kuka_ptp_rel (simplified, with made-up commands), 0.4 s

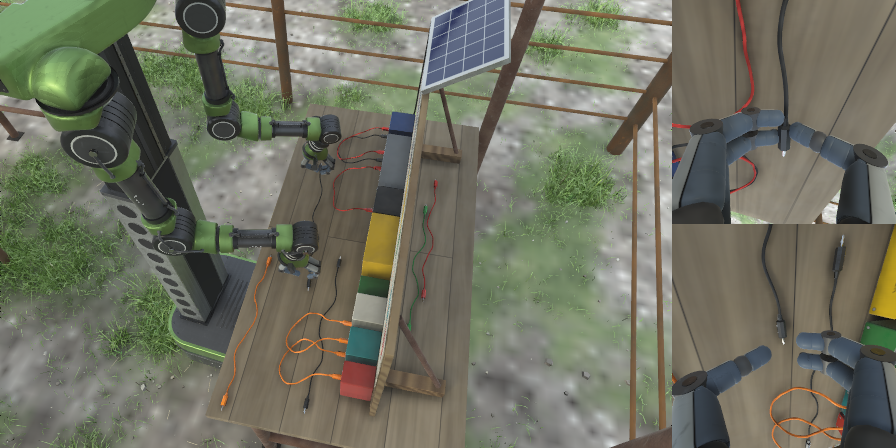R joints -21 0 85 6 -110 10, 419 -80 905, 23 8 -97, 95 19 25, 24, tips 0 -21 129, 12 20 131, -12 20 130. L joints 25 -8 90 -9 -111 -14, 330 357 882, 14 7 -99, -97 -20 -15, 6, tips 0 13 127, 12 -9 130, -12 -11 130. Torso joints 838. Base. Camera 715 -731 2248, -16 53 -83, 96 29 0

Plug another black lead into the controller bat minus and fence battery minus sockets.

R: PTP_REL {A1 -0.27, A2 6.66, A3 -13.05, A4 0.58, A5 -0.22, A6 0.25}
R: GRIP(24.5)
L: PTP_REL {A1 -0.03, A2 0.15, A3 -0.20, A4 0.01, A5 0.00, A6 0.04}
L: GRIP(0.0)
